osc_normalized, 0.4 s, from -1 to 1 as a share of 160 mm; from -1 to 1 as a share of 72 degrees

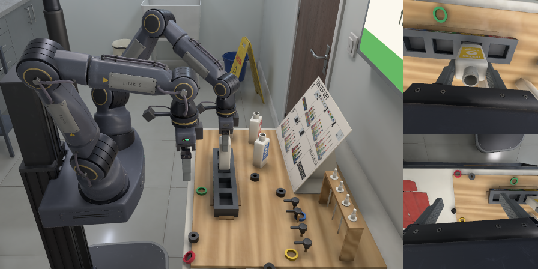R 320 -310 311, 0 0 -100, 0 100 0, 110. L 471 -6 160, 1 0 -100, 10 99 0, 55. Base. Camera 293 -1119 907, 7 84 -53, 100 -9 0

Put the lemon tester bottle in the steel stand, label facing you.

[0.000, 0.000, 0.000, 0.000, 0.000, 0.000, -1.00, -0.001, 0.008, 0.001, 0.000, 0.000, 0.000, 0.24, 0.000, 0.000, 0.000]
